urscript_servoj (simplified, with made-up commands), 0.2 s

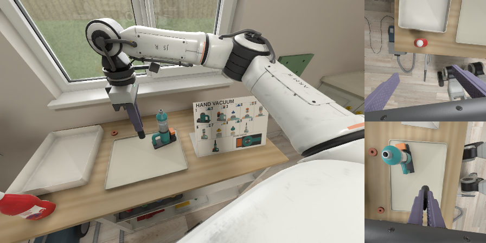R joints 102 17 -88 83 -79 97 -5, 481 -49 907, 0 0 -100, -95 32 0, 8. L joints -17 130 31 102 129 -90 29, 397 340 1010, 0 0 -100, 0 -100 0, 128. Torso joints 236. Base. Head -28 43. Camera 143 -40 1211, 64 -35 -68, -48 -88 0
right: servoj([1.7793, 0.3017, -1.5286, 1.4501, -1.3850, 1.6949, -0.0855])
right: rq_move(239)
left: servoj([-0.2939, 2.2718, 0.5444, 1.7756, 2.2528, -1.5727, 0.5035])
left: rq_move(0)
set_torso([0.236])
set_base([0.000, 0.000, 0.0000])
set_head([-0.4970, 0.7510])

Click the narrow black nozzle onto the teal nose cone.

right: servoj([1.8194, 0.3272, -1.5047, 1.3566, -1.3688, 1.7694, -0.3060])
right: rq_move(255)
